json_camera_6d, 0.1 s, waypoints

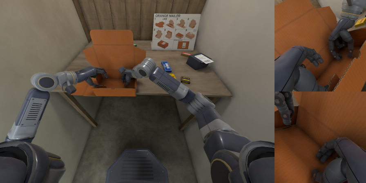R -81 -55 606, -32 65 68, -38 -75 54, 26, tips 17 30 123, 23 72 125, 7 69 123, -10 40 65, -21 39 59. L -207 -62 532, 35 32 88, -52 85 -10, 55, tips 15 -14 125, 24 -83 126, 7 -83 125, -10 -40 66, -21 -39 60. Base. Head 0 50. Camera 445, 0 -65 -76
{"right": {"position": [-0.081, -0.055, 0.606], "rotation": [-0.866, 0.086, -0.492, -0.380, -0.752, 0.539], "gripper": 0.026, "thumb": [0.017, 0.030, 0.123], "index": [0.023, 0.072, 0.125], "middle": [0.007, 0.069, 0.123], "ring": [-0.010, 0.040, 0.065], "little": [-0.021, 0.039, 0.059]}, "left": {"position": [-0.207, -0.062, 0.532], "rotation": [0.776, 0.427, -0.464, -0.524, 0.846, -0.098], "gripper": 0.055, "thumb": [0.015, -0.014, 0.125], "index": [0.024, -0.083, 0.126], "middle": [0.007, -0.083, 0.125], "ring": [-0.010, -0.040, 0.066], "little": [-0.021, -0.039, 0.060]}, "base": [0.000, 0.000, 0.000], "head": [0.001, 0.870]}

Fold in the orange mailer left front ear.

{"right": {"position": [-0.080, -0.043, 0.619], "rotation": [-0.860, 0.064, -0.506, -0.383, -0.737, 0.557], "gripper": 0.035, "thumb": [0.015, 0.022, 0.125], "index": [0.023, 0.072, 0.125], "middle": [0.007, 0.071, 0.125], "ring": [-0.010, 0.040, 0.065], "little": [-0.021, 0.039, 0.059]}, "left": {"position": [-0.266, -0.060, 0.513], "rotation": [0.852, 0.343, -0.395, -0.430, 0.890, -0.154], "gripper": 0.057, "thumb": [0.016, -0.010, 0.124], "index": [0.024, -0.083, 0.126], "middle": [0.006, -0.083, 0.125], "ring": [-0.010, -0.040, 0.066], "little": [-0.021, -0.039, 0.060]}, "base": [0.000, 0.000, 0.000], "head": [0.012, 0.864]}
